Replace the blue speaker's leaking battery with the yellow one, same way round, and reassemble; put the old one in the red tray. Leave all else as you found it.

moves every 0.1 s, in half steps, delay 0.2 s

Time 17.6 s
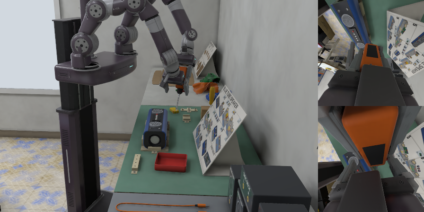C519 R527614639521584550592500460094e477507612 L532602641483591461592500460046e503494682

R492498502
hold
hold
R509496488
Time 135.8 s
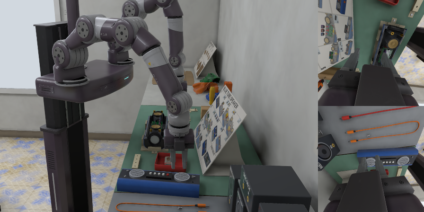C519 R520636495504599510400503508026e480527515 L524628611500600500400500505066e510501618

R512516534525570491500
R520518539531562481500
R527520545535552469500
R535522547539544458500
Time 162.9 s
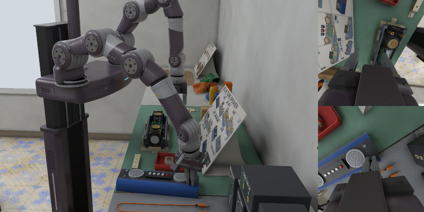C519 R533658506511597523589500455008e485552517 L524628611500600500400500505066e510501618

R498504501
R500504500
R498498501
hold
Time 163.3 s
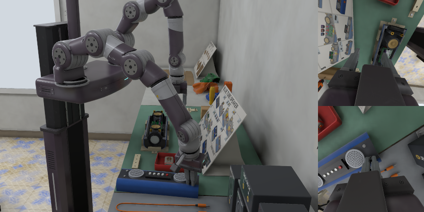C519 R534659506511597523589501455008e485553517 L524627611500600500400500505066e510501618

hold
hold
hold
hold
hold
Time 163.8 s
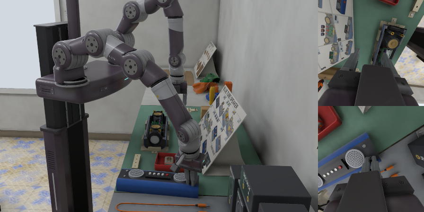C519 R534659506511597523589501455008e485553518 L524628611500600500400500505066e510501618

R498500501
hold
R497502499
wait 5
R498502501498500501500
R499500503497500502500
R499500503497500502500
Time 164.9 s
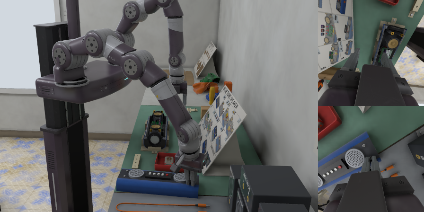C519 R533659506511597523589501455008e485553517 L524628611500600500400500505066e510501618

R499500503496500500500
hold
hold
hold
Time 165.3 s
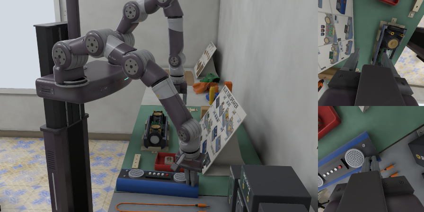C519 R533659506510597521589501455008e486553518 L524628611500600500400500505066e510501618

R497500502500500500510
R497500502500500500505
hold
R499500503
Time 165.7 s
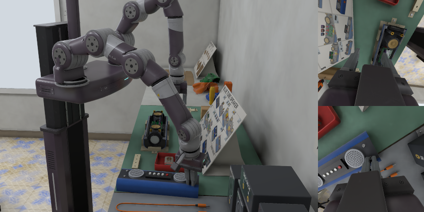C519 R533659506510597520589500455017e486553518 L524628611500600500400500505066e510501618

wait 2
R497484502
R496468505
R490452510500502500500
R476450518499510503509
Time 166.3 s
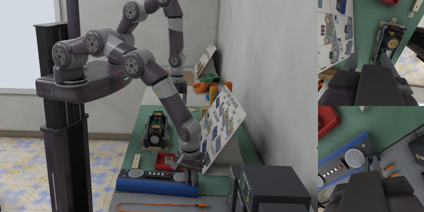C519 R533658506510597520589500455013e486552519 L524628611500600500400500505066e510501618

R461462520497536506500
R448480522495562512531
R441490521494576515500
R438494520493578516500
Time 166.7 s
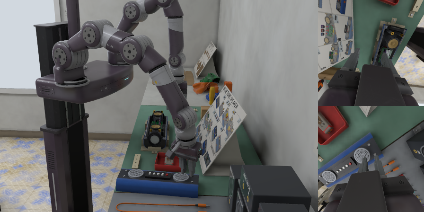C519 R529649509510598518584501445022e484540520 L524628611500600500400500505066e510501618

R436494521493578516500
R436494521492578514500
R436494521492576514500
R443496520493570513500
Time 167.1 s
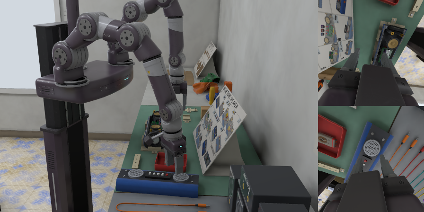C519 R517648513508599508542504409052e482531525 L524628611500600500400500505066e510501618

R456496515497554511500
R469498510498536508500
R485498506497518504500
R493498504
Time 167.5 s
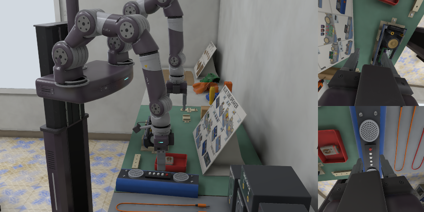C519 R506647517502600501494501400052e481526528 L524628611500600500400500505066e510501618

hold
hold
R497518499500502500500
R497536499
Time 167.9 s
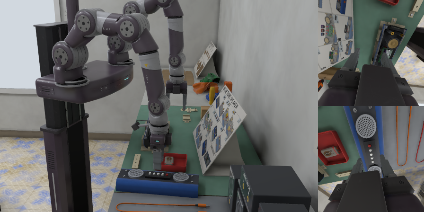C519 R504647518500600500486500401052e481525529 L524628611500600500400500505066e510501618

R496546500500504500500
R497542499
R497534502
R498522501
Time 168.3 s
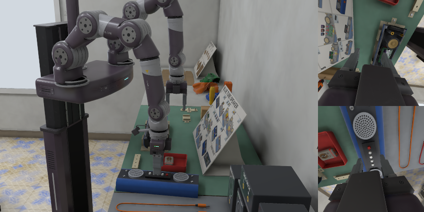C519 R504653518500600500485500401052e483531528 L524627611500600500400500505066e510501618

R498510501
R498502501
hold
R498498501500500500460
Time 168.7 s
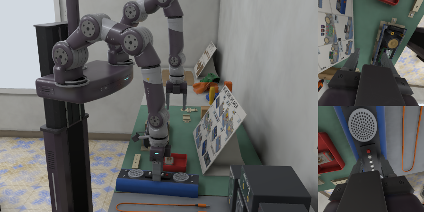C519 R503659518500600500484500401052e484536527 L524628611500600500400500505066e510501618

R498498501500500500460
R498498501500500500460
R498498501500500500490
R498498501500500500490
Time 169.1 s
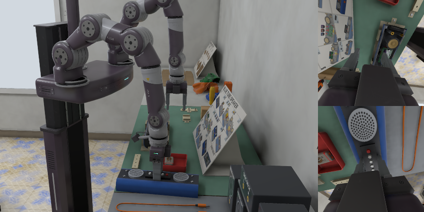C519 R503659518500600500484500401038e484536527 L524628611500600500400500505066e510501618

R498498501500500500490
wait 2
R498490501
R498480501
R500466500
R500456500
R498444501
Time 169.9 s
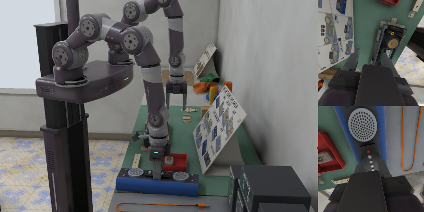C519 R503658518500600500484500401038e484534527 L524628611500600500400500505066e510501618

R499438503
R499434507
R500436512
R499438519
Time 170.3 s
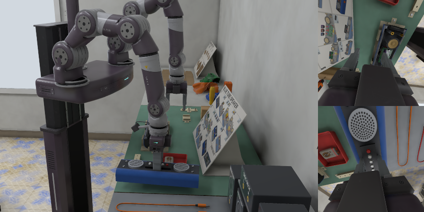C519 R503649518500600500484500401038e481525529 L524628611500600500400500505066e510501618

R500440525
R500448525
R500458521
R500476512
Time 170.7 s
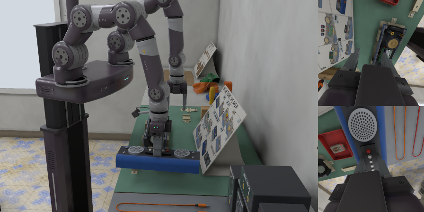C519 R504634521500600500484500401038e477514533 L524628611500600500400500505066e510501618

hold
hold
hold
hold
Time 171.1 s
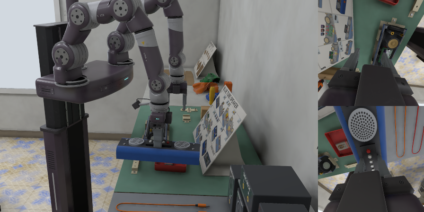C519 R504629524500600500484500401038e475510535 L524628611500600500400500505066e510501618

hold
hold
R498496501 B499501500
B498503500
B497504500
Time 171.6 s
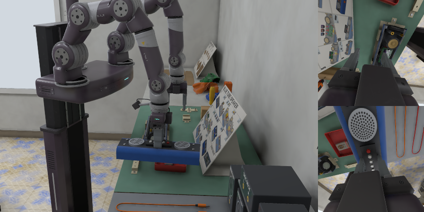C519 R504629524500600500484500401038e475510535 L524628611500600500400500505066e510501618

B497505500
B496506500
B495508500
B494509500
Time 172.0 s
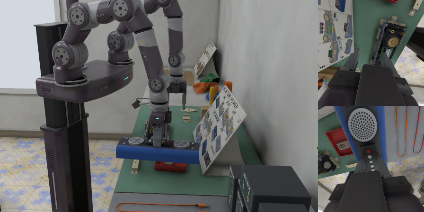C519 R503629526500600500484500401038e475510537 L523627613500600500400500505066e510501620

B494509500
B494509500
B494509500
B494508499
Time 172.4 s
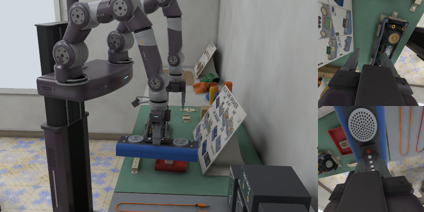C519 R503629530500600500484500401038e474510541 L523628618500600500400500505066e509501624

B494508499
B495507500
B496507500
B496505500
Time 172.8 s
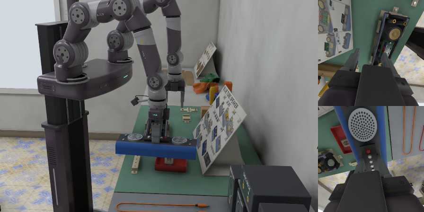C519 R502629534500600500484500401038e473510545 L522628622500600500400500505066e508501628

B497504500
B498503500
hold
hold
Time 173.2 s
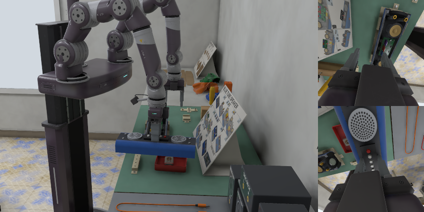C519 R501629537500600500484500401038e472510548 L521628624500600500400500505066e507501631

B499501500
B498503500
B497505500
B496506500
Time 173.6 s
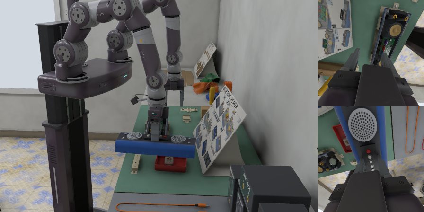C519 R501629537500600500484500401038e472510548 L521628625500600500400500505066e507501631

B495506500
B495507500
B495508500
B494509500
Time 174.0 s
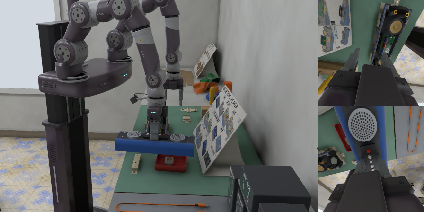C519 R501629540500600500484500401038e472510551 L521628628500600500400500505066e507501634

B494509500
B494509500
B494509500
B495508500
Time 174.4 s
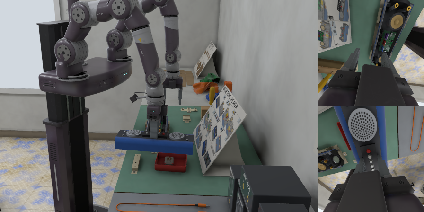C519 R500629544500600500484500401038e471510555 L520628632500600500400500505066e506501638

B495507500
B496506500
B496505500
B497504500
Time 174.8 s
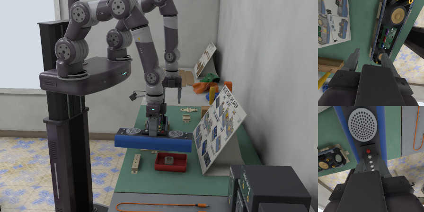C519 R499629548500600500484500401038e470510559 L519628636500600500400500505066e505501642

hold
B500501500
B500501500
B499502500
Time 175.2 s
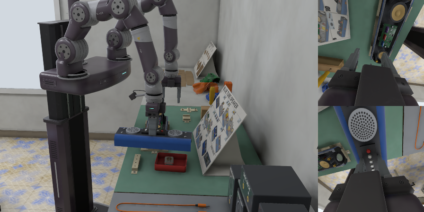C519 R499629550500600500484500401038e470510561 L519627638500600500400500505066e505501644

B497503500
B497505500
B496506500
B495507499
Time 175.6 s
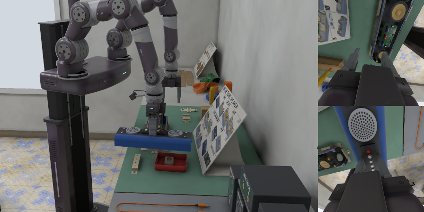C519 R499629551500600500484500401038e470510562 L519628638500600500400500505066e505501645

B494508499
B495508500
B495508500
B494509500
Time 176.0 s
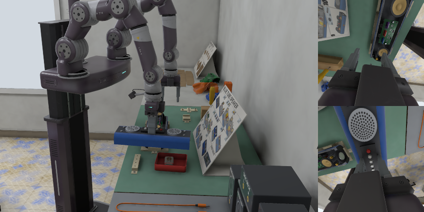C519 R498629554500600500484500401038e469510565 L518628642500600500400500505066e504501648

B494509500
B494509500
B494508500
B495507500
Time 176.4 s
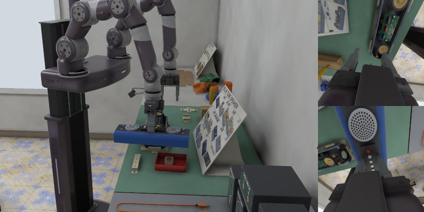C519 R497629559500600500484500401038e468510570 L517628646500600500400500505066e504501653

B496506500
B497505500
B498503500
B499502500
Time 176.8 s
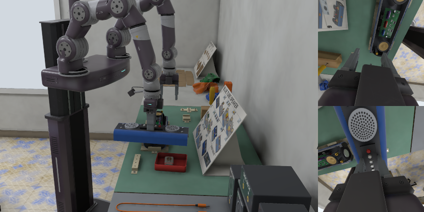C519 R496629562500600500484500401038e468510573 L517628650500600500400500505066e503501656

hold
B499501500
B498502500
B497504500
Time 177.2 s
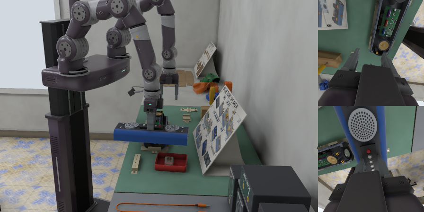C519 R496629563500600500484500401038e468510574 L517628650500600500400500505066e503501657

B497505500
B496506500
B495507500
B494508500
